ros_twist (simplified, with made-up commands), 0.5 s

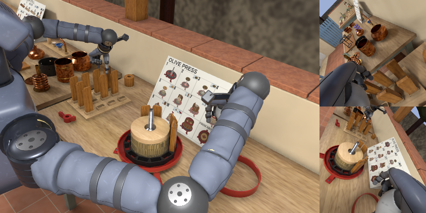R 540 -309 322, 0 0 -100, 34 94 0, 49, tips 15 3 125, 15 90 125, 6 44 75, -10 40 66, -22 39 60. L 542 452 190, 0 0 -100, 10 -100 0, 40, tips 15 -9 125, 15 -84 126, 6 -43 74, -10 -40 66, -21 -39 60. Base. Camera 4 -737 833, 50 66 -56, 81 -58 4

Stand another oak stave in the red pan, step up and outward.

right_twist: {linear: {x: 0.000, y: 0.000, z: 0.000}, angular: {x: 0.00, y: 0.00, z: 0.00}}
right_gripper: {position: 0.049}
right_thumb: {thumb_x: 0.000, thumb_y: 0.000, thumb_z: 0.000}
right_index: {index_x: 0.000, index_y: 0.000, index_z: 0.000}
right_middle: {middle_x: 0.000, middle_y: 0.000, middle_z: 0.000}
right_ring: {ring_x: 0.000, ring_y: 0.000, ring_z: 0.000}
right_little: {little_x: 0.000, little_y: 0.000, little_z: 0.000}
left_twist: {linear: {x: -0.001, y: 0.007, z: -0.015}, angular: {x: 0.00, y: 0.00, z: 0.02}}
left_gripper: {position: 0.041}
left_thumb: {thumb_x: 0.000, thumb_y: 0.000, thumb_z: 0.000}
left_index: {index_x: 0.000, index_y: 0.000, index_z: 0.000}
left_middle: {middle_x: 0.000, middle_y: 0.000, middle_z: 0.000}
left_ring: {ring_x: 0.000, ring_y: 0.000, ring_z: 0.000}
left_little: {little_x: 0.000, little_y: 0.000, little_z: 0.000}
cmd_vel: {linear: {x: 0.000, y: 0.000}, angular: {z: 0.000}}
